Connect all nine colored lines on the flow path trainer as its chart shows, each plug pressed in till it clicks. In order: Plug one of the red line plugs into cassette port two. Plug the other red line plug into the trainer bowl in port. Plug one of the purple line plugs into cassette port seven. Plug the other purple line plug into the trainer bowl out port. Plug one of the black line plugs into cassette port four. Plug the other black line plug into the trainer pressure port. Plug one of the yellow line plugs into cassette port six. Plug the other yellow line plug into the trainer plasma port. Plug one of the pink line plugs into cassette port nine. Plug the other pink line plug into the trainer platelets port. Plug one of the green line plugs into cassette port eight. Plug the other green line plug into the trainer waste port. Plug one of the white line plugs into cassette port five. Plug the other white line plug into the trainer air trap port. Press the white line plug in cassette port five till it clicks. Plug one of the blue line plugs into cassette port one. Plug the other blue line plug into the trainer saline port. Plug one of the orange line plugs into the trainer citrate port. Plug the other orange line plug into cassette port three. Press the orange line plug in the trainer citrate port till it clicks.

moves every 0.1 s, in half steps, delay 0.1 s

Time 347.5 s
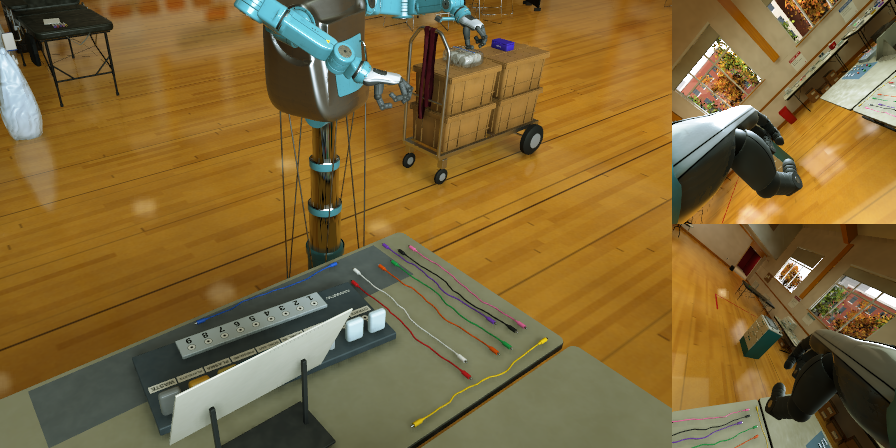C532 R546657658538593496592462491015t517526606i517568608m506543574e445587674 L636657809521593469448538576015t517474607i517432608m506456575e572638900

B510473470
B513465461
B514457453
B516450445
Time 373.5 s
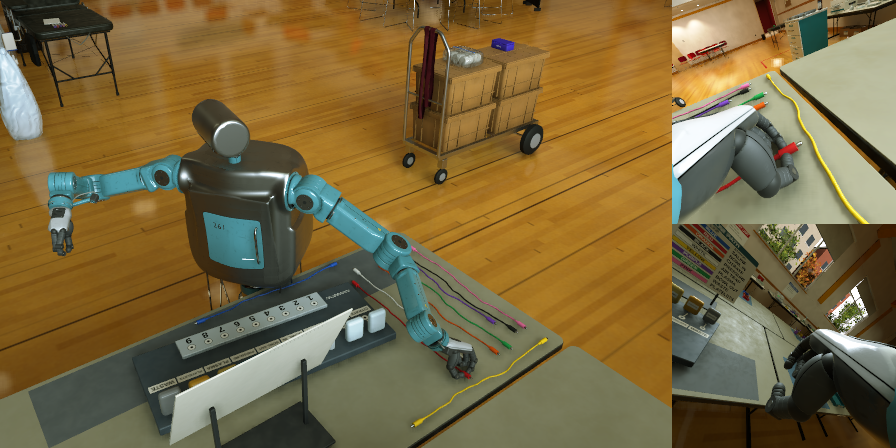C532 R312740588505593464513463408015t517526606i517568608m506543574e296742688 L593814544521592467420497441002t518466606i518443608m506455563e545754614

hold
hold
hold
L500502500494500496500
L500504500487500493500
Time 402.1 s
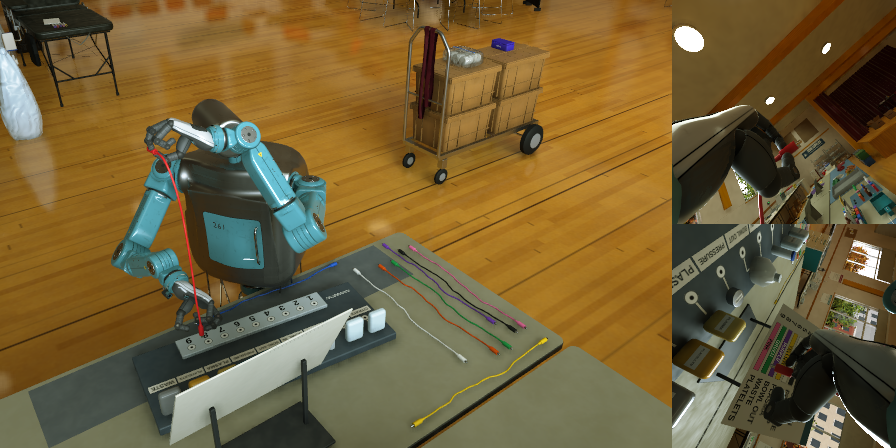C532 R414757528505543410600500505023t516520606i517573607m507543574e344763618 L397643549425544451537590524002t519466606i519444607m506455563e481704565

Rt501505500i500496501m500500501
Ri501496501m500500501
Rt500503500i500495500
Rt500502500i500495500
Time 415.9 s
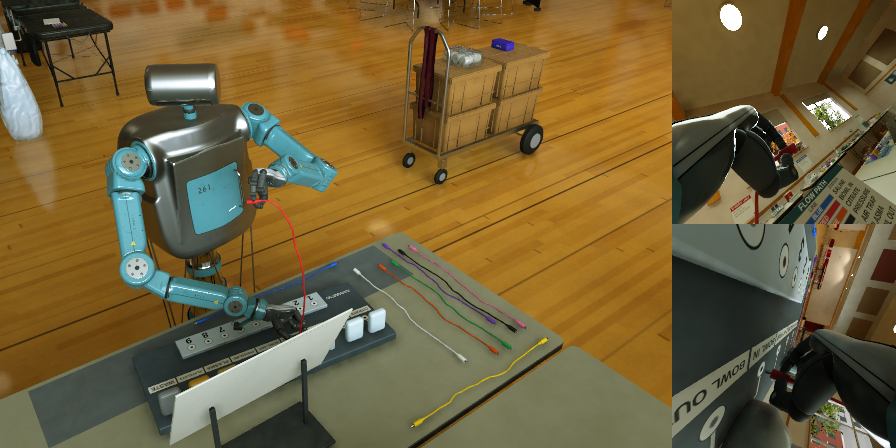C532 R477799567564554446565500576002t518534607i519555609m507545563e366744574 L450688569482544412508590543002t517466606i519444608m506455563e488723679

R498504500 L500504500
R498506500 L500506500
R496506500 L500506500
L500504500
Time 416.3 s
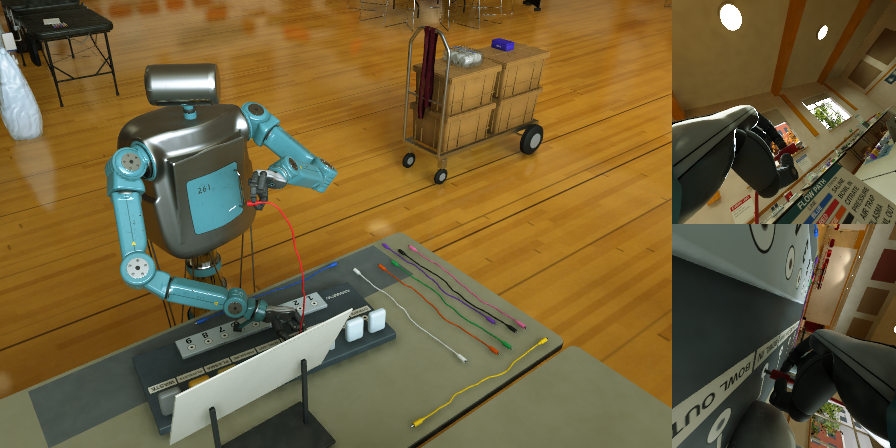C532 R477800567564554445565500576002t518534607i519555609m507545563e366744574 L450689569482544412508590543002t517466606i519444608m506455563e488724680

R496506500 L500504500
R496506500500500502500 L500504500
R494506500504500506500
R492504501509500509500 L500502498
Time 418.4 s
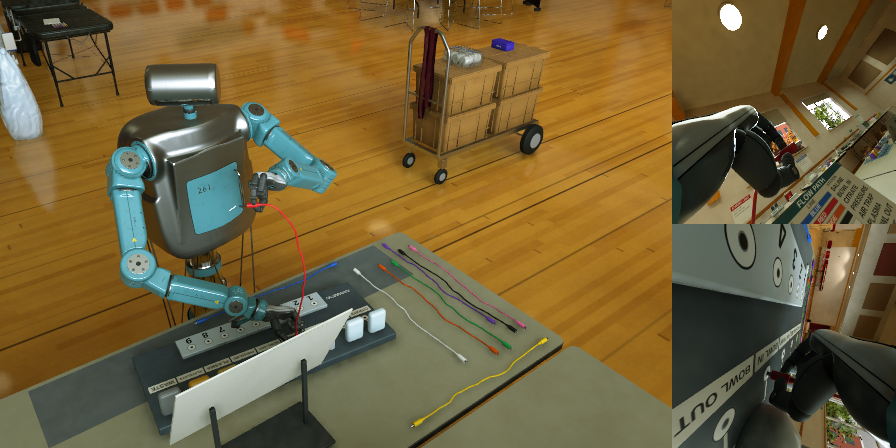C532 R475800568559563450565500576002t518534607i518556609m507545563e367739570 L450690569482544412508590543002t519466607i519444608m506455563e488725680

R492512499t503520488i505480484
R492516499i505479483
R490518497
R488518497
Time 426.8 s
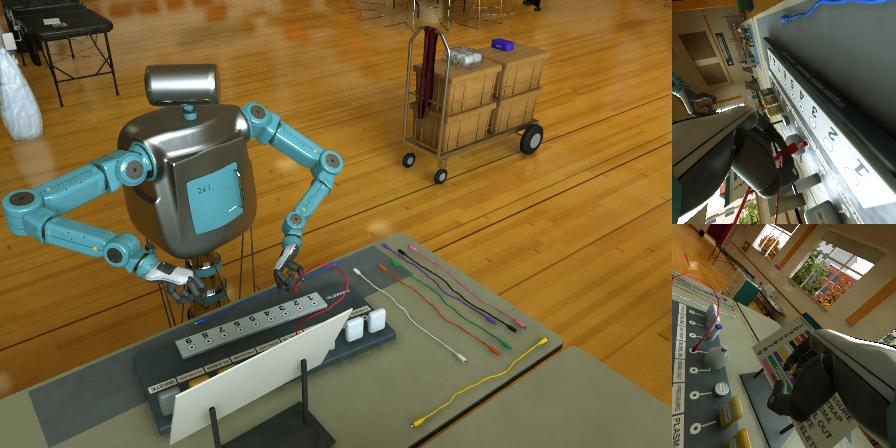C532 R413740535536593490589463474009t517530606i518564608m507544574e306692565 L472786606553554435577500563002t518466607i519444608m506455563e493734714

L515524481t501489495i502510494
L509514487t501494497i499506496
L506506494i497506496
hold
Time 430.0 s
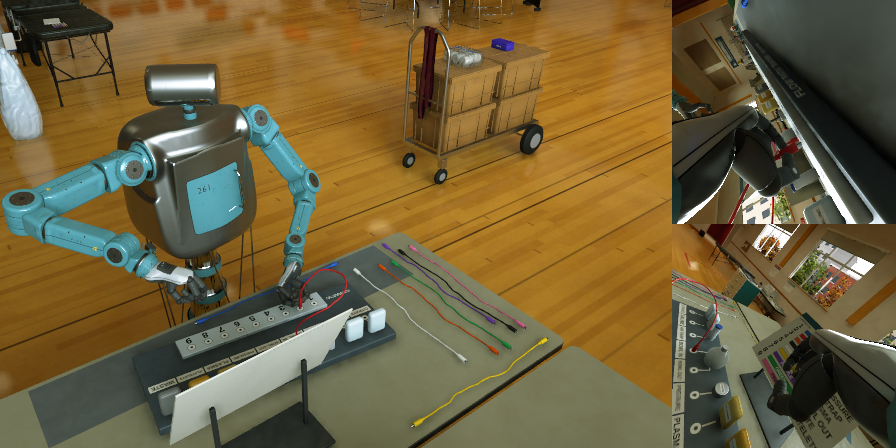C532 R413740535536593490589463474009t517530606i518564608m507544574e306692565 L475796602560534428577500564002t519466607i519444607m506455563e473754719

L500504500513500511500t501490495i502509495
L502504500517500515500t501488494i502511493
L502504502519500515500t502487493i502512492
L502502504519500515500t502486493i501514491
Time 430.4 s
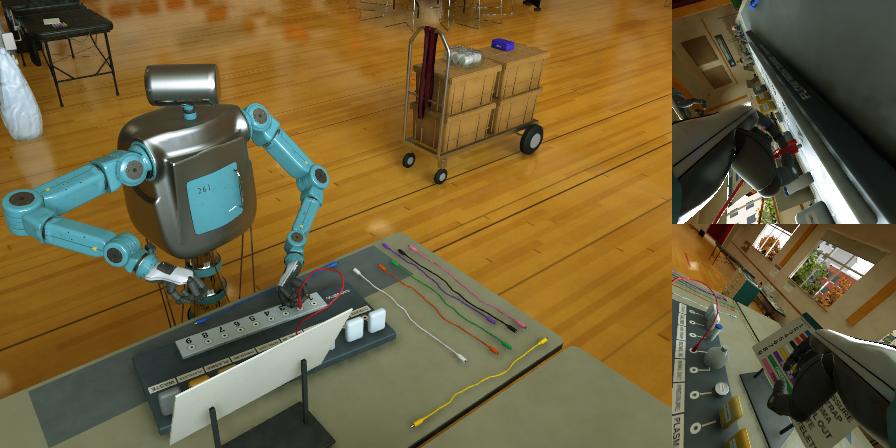C532 R413740535536593490589463474009t517530606i518564608m507544574e306692565 L475797602557545431577500564001t518465606i521443608m506455563e481748716

L500502504517500513500
L500502502511500509500t502488494i502512492
Lt502488494i502514491
Lt502487493i501515490
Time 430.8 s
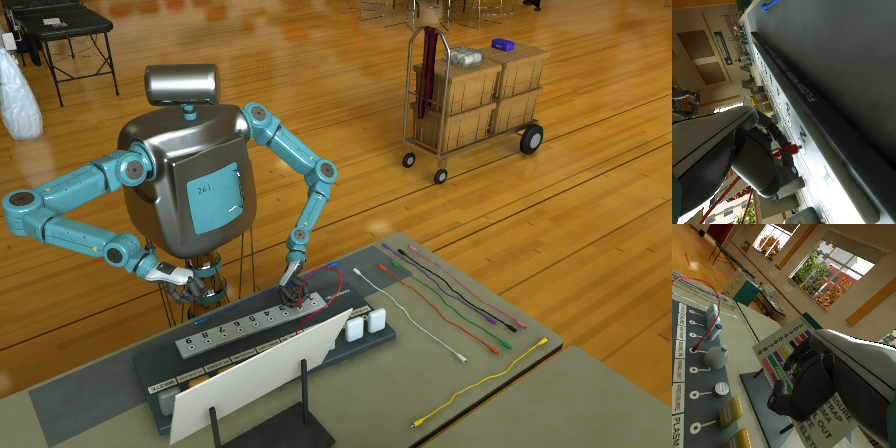C532 R413740535536593490589463474009t517530606i518564608m507544574e306692565 L475797602553555436577500564001t518465606i521443609m506455563e488740711

hold
hold
hold
hold
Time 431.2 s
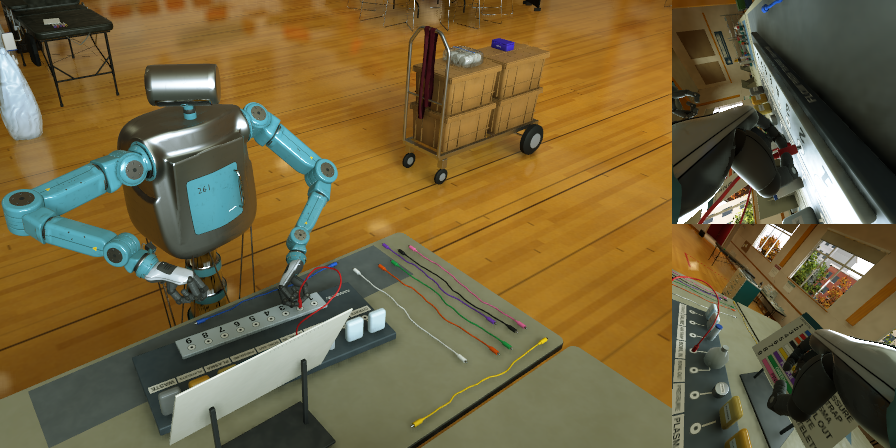C532 R413740535536593490589463474009t517530606i518564608m507544574e306692565 L475797603553556436577500564001t518465606i519443608m506455563e489740711

hold
hold
hold
L502504502t503485492i503516488
L502508504t504481489i504519485
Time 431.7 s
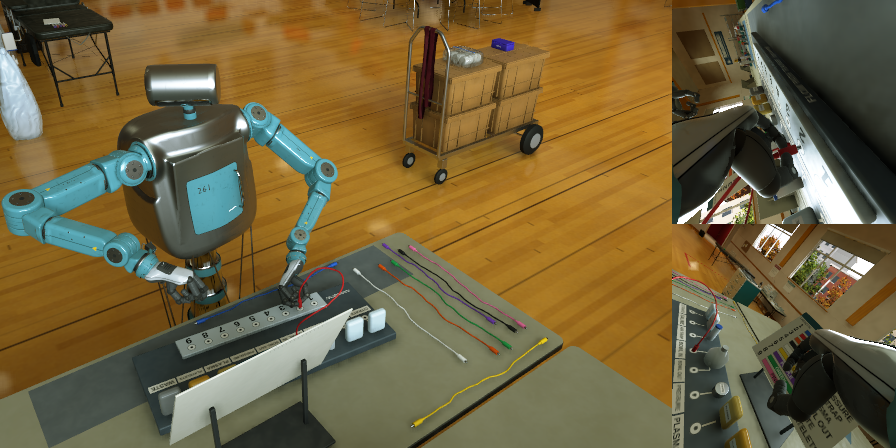C532 R413740535536593490589463474009t517530606i518564608m507544574e306692565 L475797603553556436577500564001t518465606i519443608m506455563e489740711

L502512504i504520485
L502514506
L502514506
L505514508
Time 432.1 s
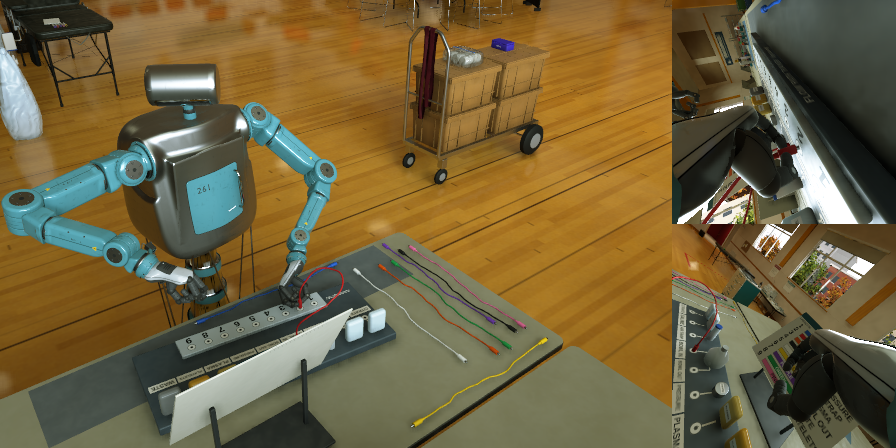C532 R413740535536593490589463474009t517530606i518564608m507544574e306692565 L475798603553555436577501564001t518465606i518443608m506455563e488740711

hold
L505514508
L505518508
L504520506
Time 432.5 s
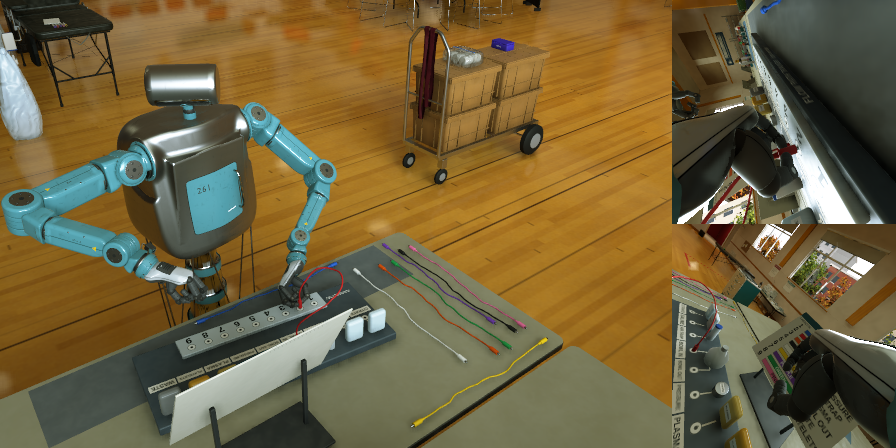C532 R413740535536593490589463474009t517530606i518564608m507544574e306692565 L475798603553555435577501564001t518465606i518443608m506455563e488741711

L504520506
L504520506
hold
hold
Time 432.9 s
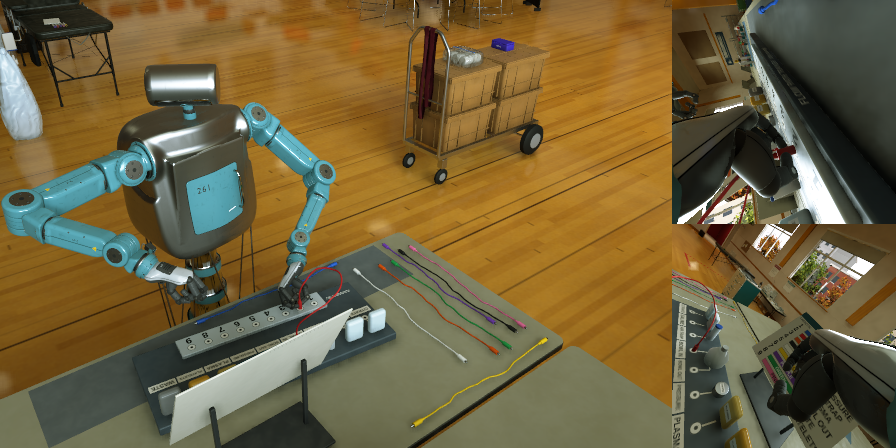C532 R413740535536593490589463474009t517530606i518564608m507544574e306692565 L475800603553556436577501564001t517465606i518443608m506455563e487741711

hold
L502506504
L502500502t503486493i503516489
Lt501495498i501506497
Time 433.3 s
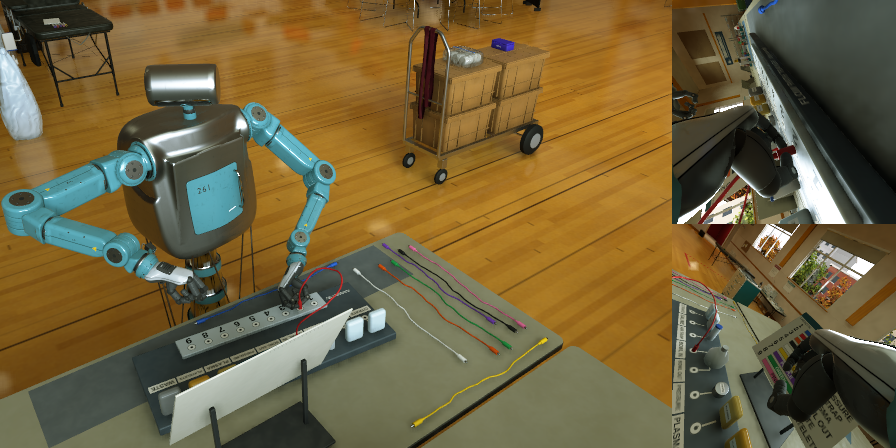C532 R413740535536593490589463474009t517530606i518564608m507544574e306692565 L475800603553556436577501564001t518465606i519443608m506455563e487741711

L500500504t500501500i499500500
Li499499500
Lt500502500i500498500
L502500500t500503500i500498499
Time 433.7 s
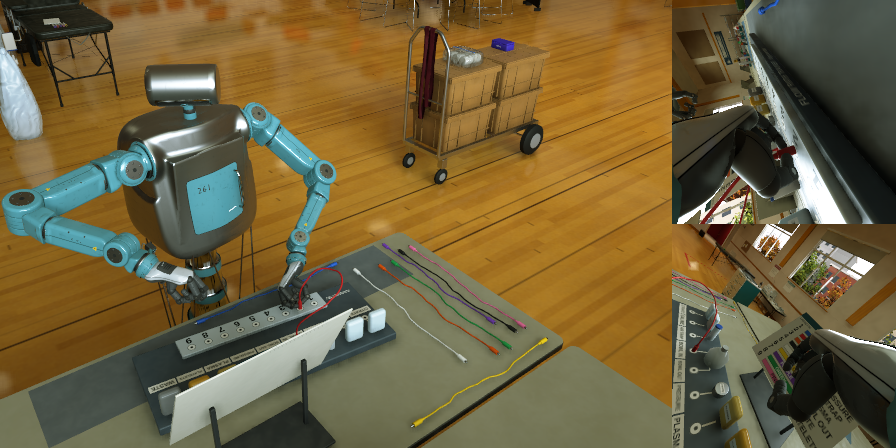C532 R413740535536593490589463474009t517530606i518564608m507544574e307692565 L475800604553556436577500564003t518466606i518441609m506455563e488741711

Lt500505501i500494499m500500502
Lt500503500m500501506
Lm500502507
Li499500500m500501507
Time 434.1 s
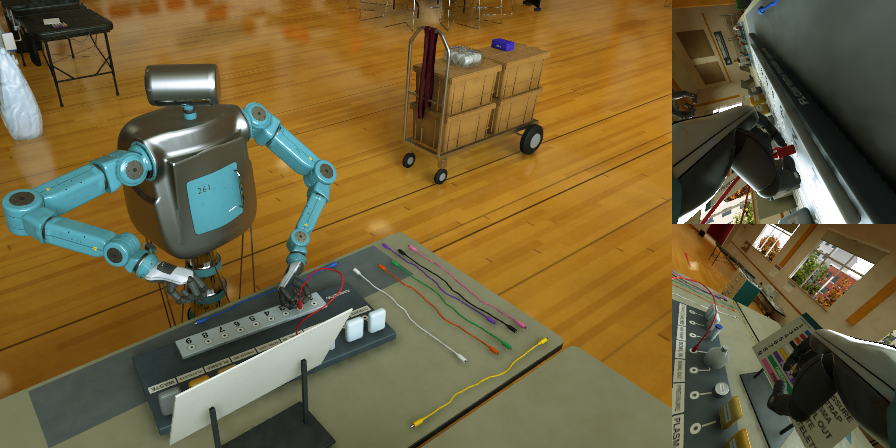C532 R413740535536593490589463474009t517530606i518564608m507544574e306692565 L475800604553556436577500564010t518470606i518435608m506456567e488741711

Li500501500m500500505
L496498502m500499504
L491494509m500500502
L483488521
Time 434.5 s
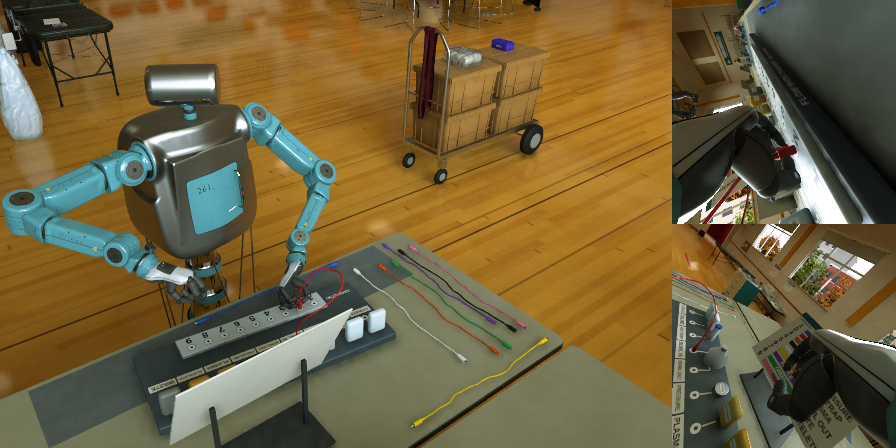C532 R413740535536593490589463474009t517530606i518564608m507544574e306692565 L475799604553556436577500564009t518470606i518436608m506457573e488741711

L476478530m500500501
L472462536e518478525
L468446536e524470524
L472426532
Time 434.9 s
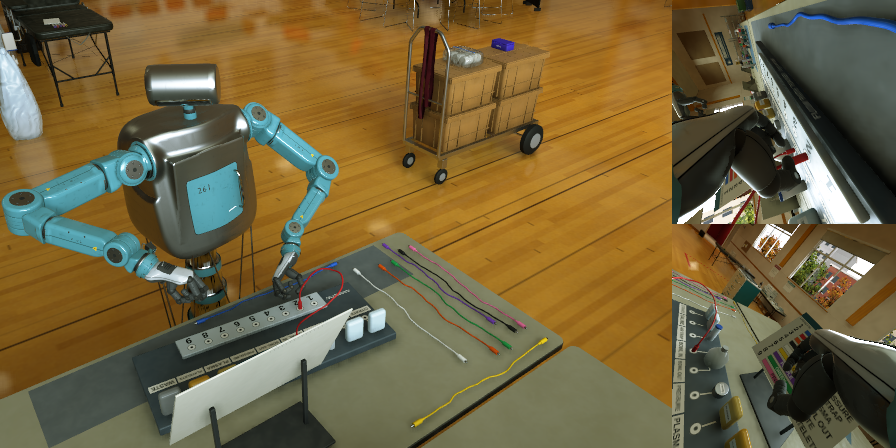C532 R413740535536593490589463474009t517530606i518564608m507544574e306692565 L470793610553556436577500564009t518470606i518436608m506457574e490739716

L476414528
L481406521
L485408517
L489428511
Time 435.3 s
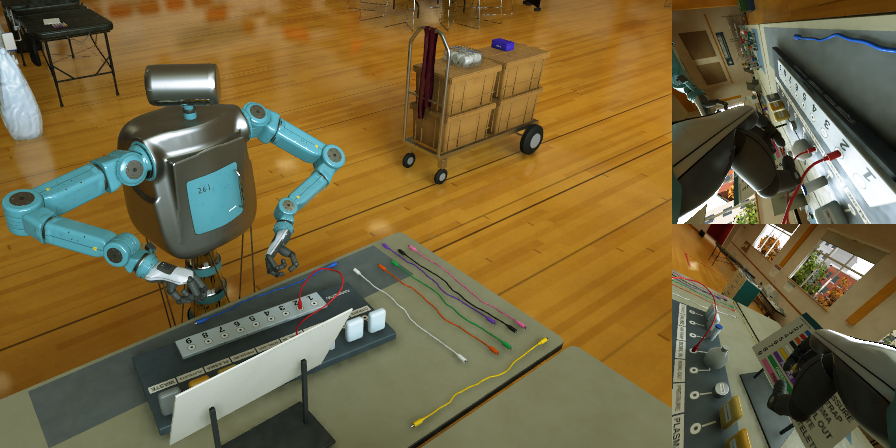C532 R413740535536593490589463474009t517530606i518564608m507544574e306692565 L465775616553556436577500564009t518470606i518436608m506457574e496730720

L494454506
L496478504
hold
hold
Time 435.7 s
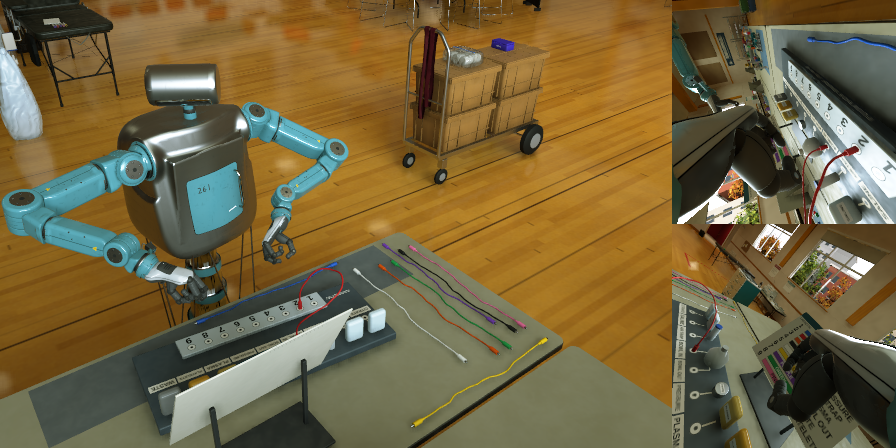C532 R413740535536593490589463474009t517530606i518564608m507544574e306692565 L463766617553556436577500564009t518470606i518436608m506457574e498725720

L502500498
L502498498
L504488496
L505476492
L511454481
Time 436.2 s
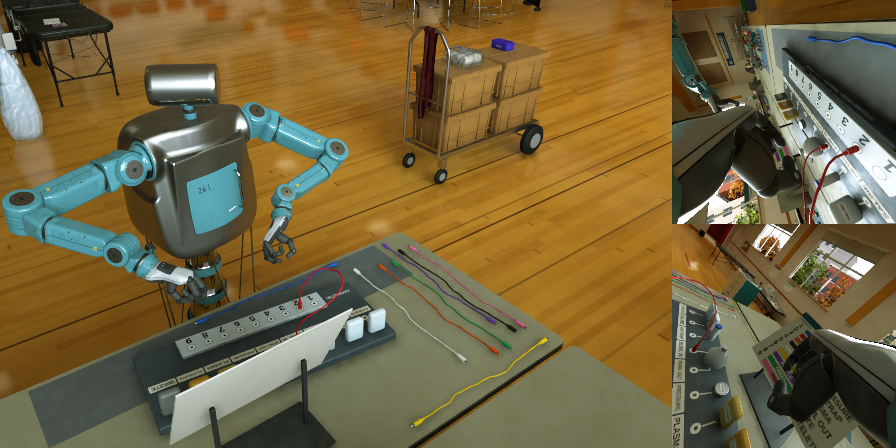C532 R413740535536593490589463474009t517530606i518564608m507544574e306692565 L463766617553556436577500564009t518470606i518436608m506457574e499724720

L516432475502498502500
L522416472507496508500e528426468
L527414478511492515500e526414472
L536428498515488521500
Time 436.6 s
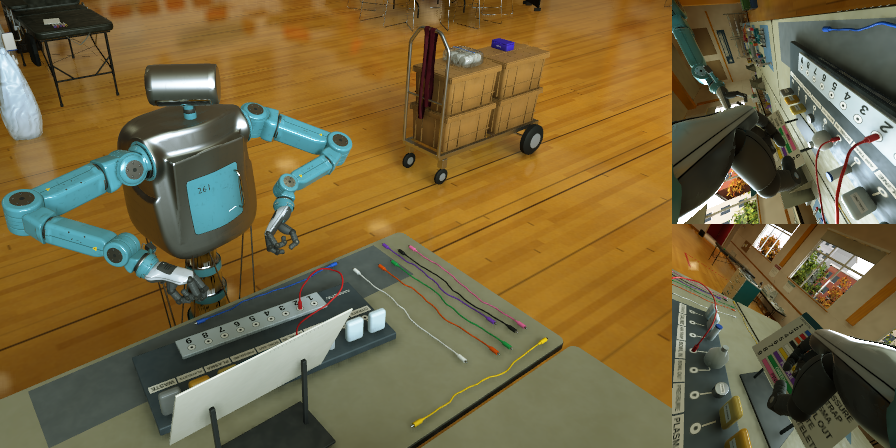C532 R413740535536593490589463474009t517530606i518564608m507544574e306692565 L466755613553557437576500565009t518470606i518436608m506457574e503714715

L543446519518484525500t499503500i499497499
L551466545520482529500t499504500i499496499
L556482562522482531500
L555490576522484531500t500502500i500499500
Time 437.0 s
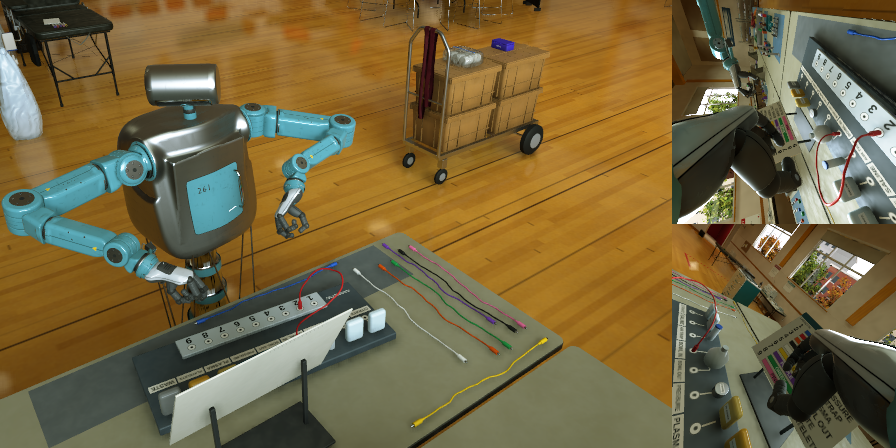C532 R413740535536593490589463474009t517530606i518564608m507544574e306692565 L476741616547574451568505573013t517473606i517433607m506457574e506699719

L550492587520482531500
L545494595520482531500
L539496602522482531500
L533496604522484531500
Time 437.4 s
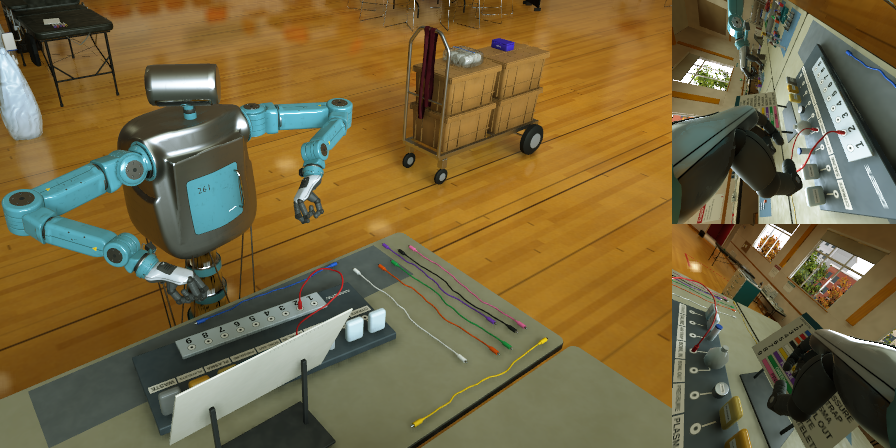C532 R413740535536593490589463474009t517530606i518564608m507544574e306692565 L485739632536587466558508581015t517474606i517432607m506457574e504692738

L529496604522484531500
L523496605522484531500
L515496607522482529500
L509496608524482528500
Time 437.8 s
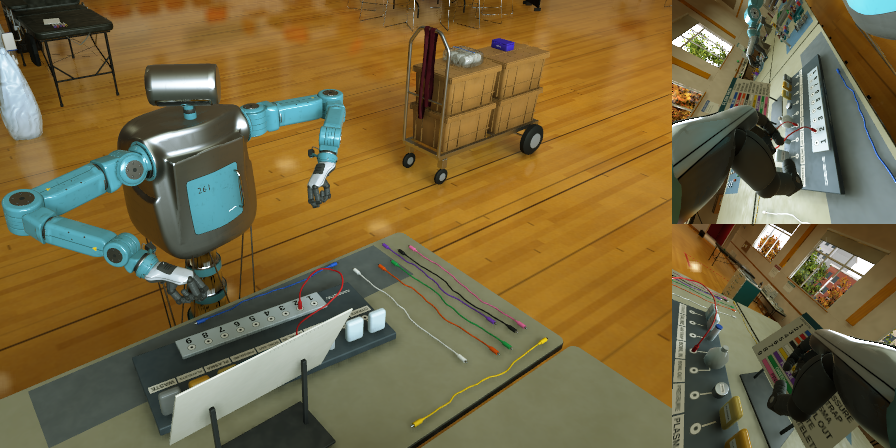C532 R413740535536593490589463474009t517530606i518564608m507544574e306692565 L491738654518597483546507588015t517474606i517432607m506457574e495691756

L503496608524484530500
L501498602522484529500
L498500594520486527500
L497500574517490521500
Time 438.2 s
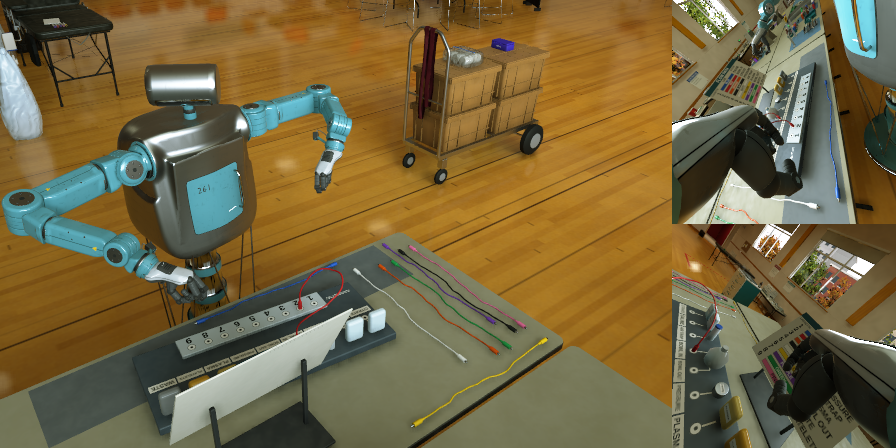C532 R413740535536593490589463474009t517530606i518564608m507544574e306692565 L491737680496600500532501595015t517474606i517432607m506457574e484691770

L498500552513492515500
L498502526
L499502510
hold
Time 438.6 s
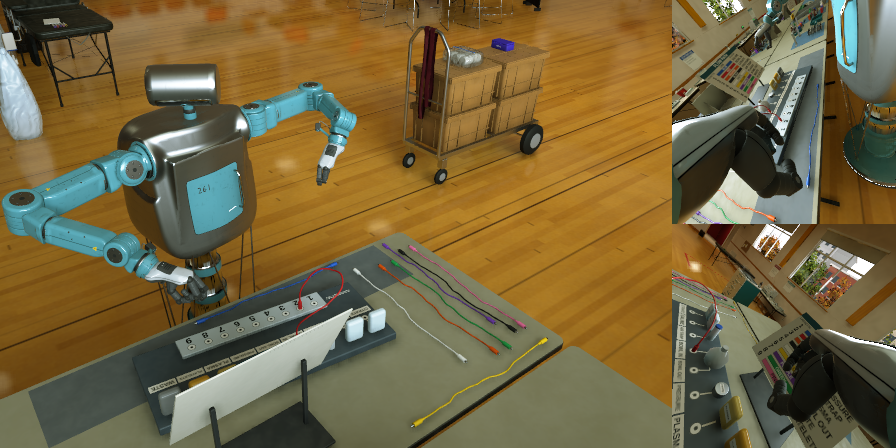C532 R413740535536593490589463474009t517530606i518564608m507544574e306692565 L490737692485599507526497596015t517474606i517432607m506457574e478691776

hold
hold
B499505496
B498513487
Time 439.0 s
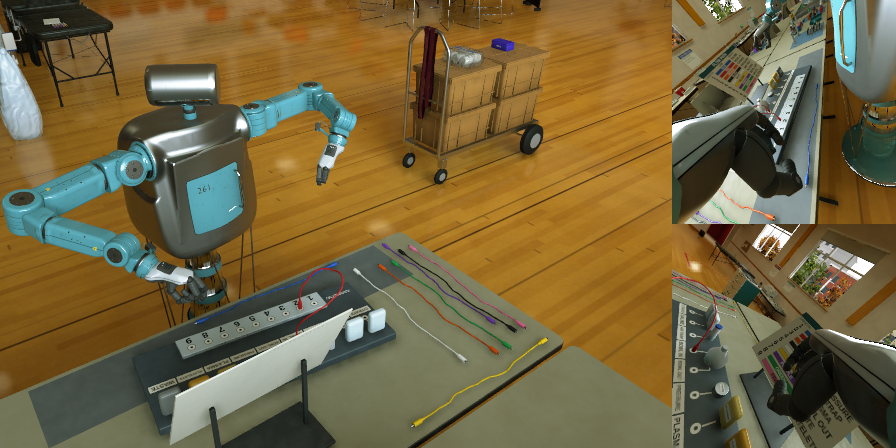C532 R413740535536593490589463474009t517530606i518564608m507544574e306692565 L490737692485599508527496596015t517474606i517432607m506457574e478691776

B498524477
B497533468
B496542460
B495549453
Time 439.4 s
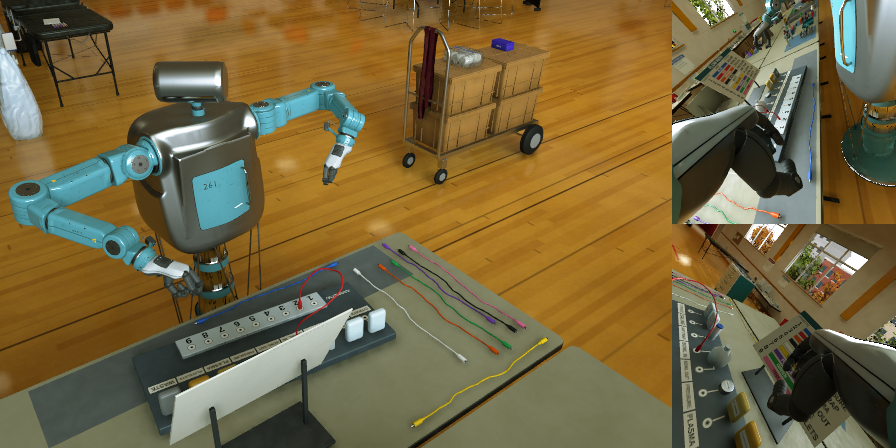C532 R409740542535593487587463467009t517530606i518564608m507544574e305692578 L498737693486599509534496594015t517474606i517432607m506457574e490691777

B495556447
B495561442
B496564438
B496566436
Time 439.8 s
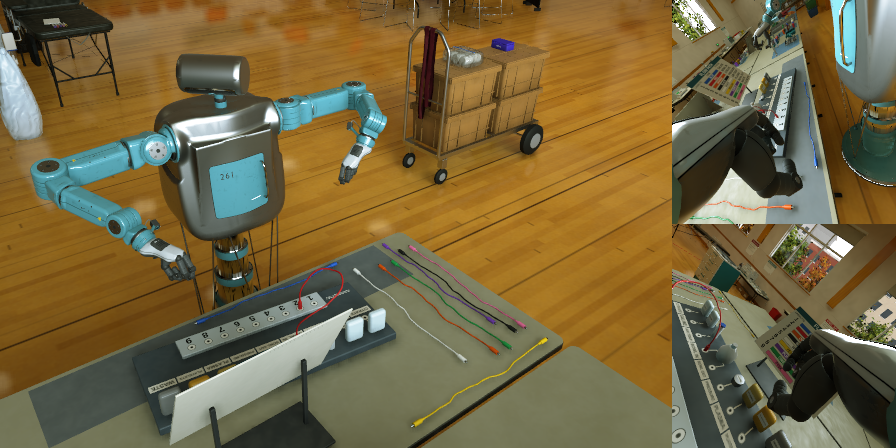C532 R401740560532593481580463453009t517530606i518564608m507544574e305692610 L514737694487599511549496587015t517474606i517432607m506457574e519691778

B495567435
B495567435
B495566437
B496562440
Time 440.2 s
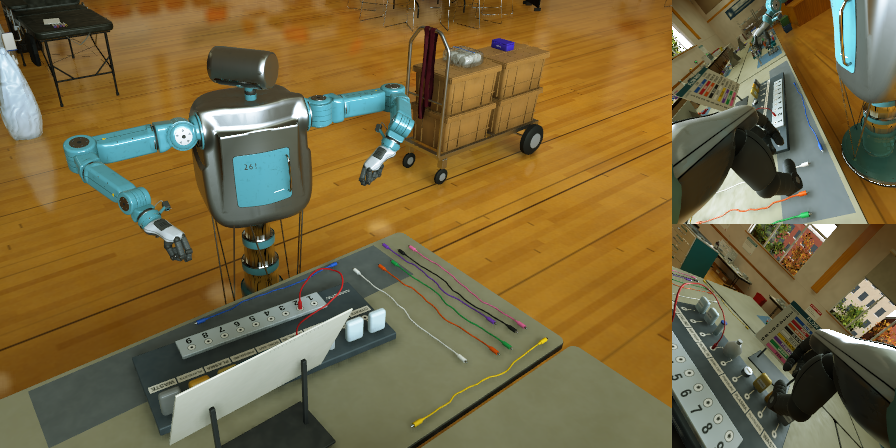C532 R397740579529593476570462440009t517530606i518564608m507544574e311692650 L531737691489599514564496577015t517474606i517432607m506457574e554691772

B496557444
B496551450
B496544458
B496536466
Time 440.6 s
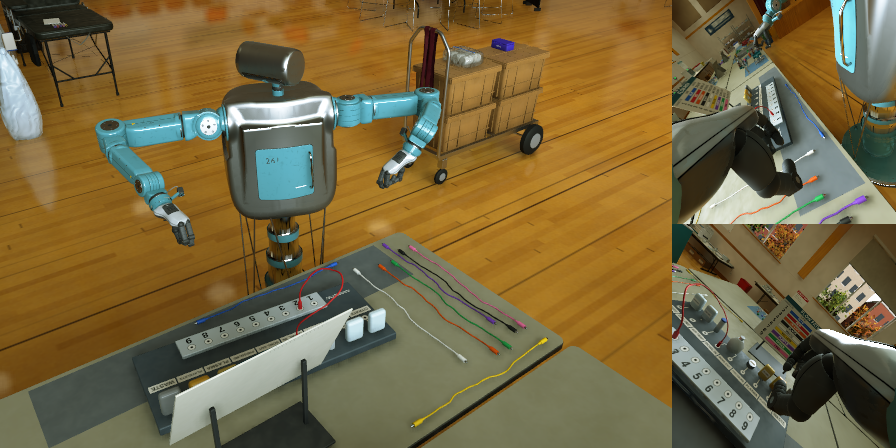C532 R396740597524593471559463429009t517530606i518564608m507544574e324692682 L547737685492598515576496565015t517474606i517432607m506457574e583691761

B497527474
B498517482
B499507492
hold
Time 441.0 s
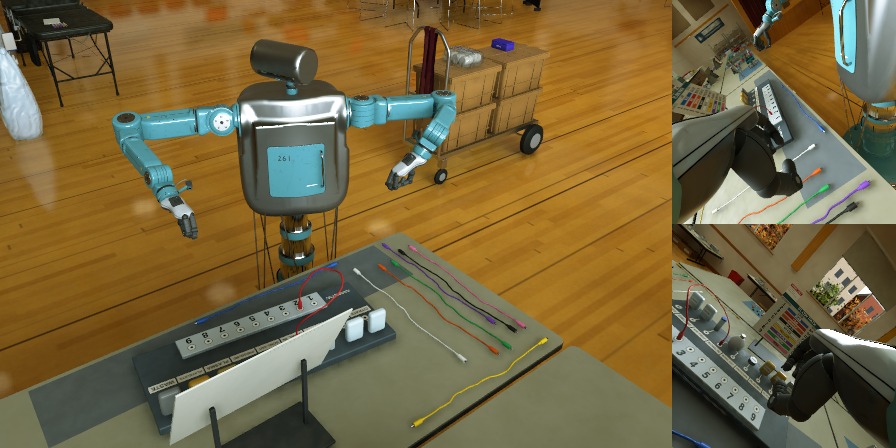C532 R396740607521593469553463424009t517530606i518564608m507544574e331692697 L555737681493598516581496558015t517474606i517432607m506457574e597691754

hold
hold
hold
L500510506
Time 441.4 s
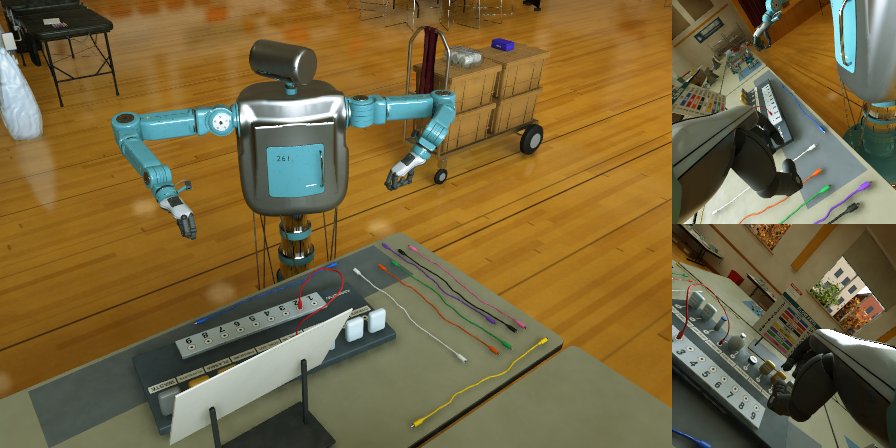C532 R396740607521593469553463424009t517530606i518564608m507544574e331692697 L554737681493599516581496558015t517474606i517432607m506457574e597691753

L499524512
L500546524
L500564532
L503582540500498500500
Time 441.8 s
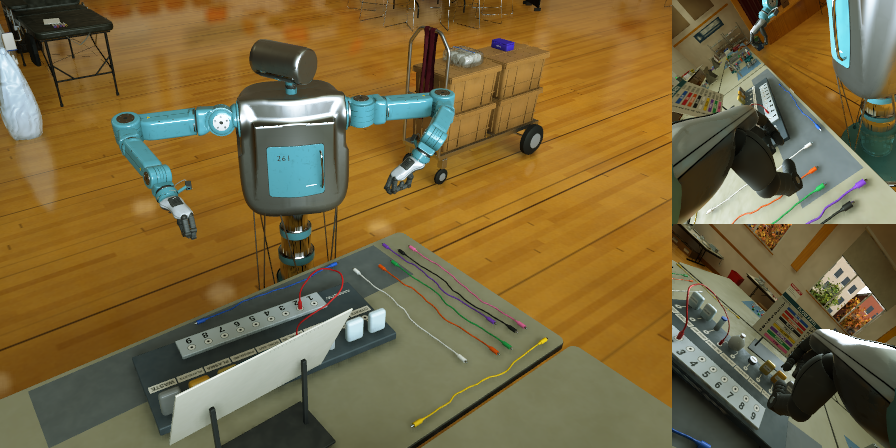C532 R396740607521593470553463424009t517530606i518564608m507544574e332692697 L554744684493598516581496558015t517474606i517432607m506457574e597691756

L501592546
L497594550
L492590553
L487588545e498506506
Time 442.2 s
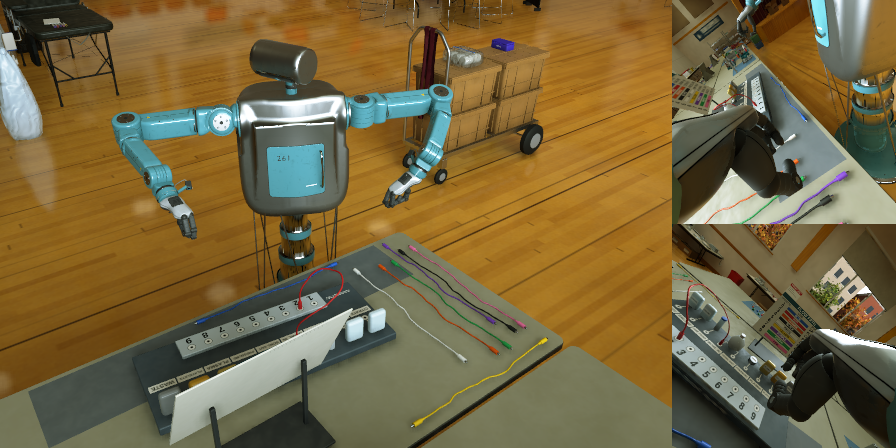C532 R396740607521593469553463424009t517530606i518564608m507544574e332692697 L554761693493598516581496559015t517474606i517432607m506457574e595690762

L486588535
L491594521
L497602510
L498600502
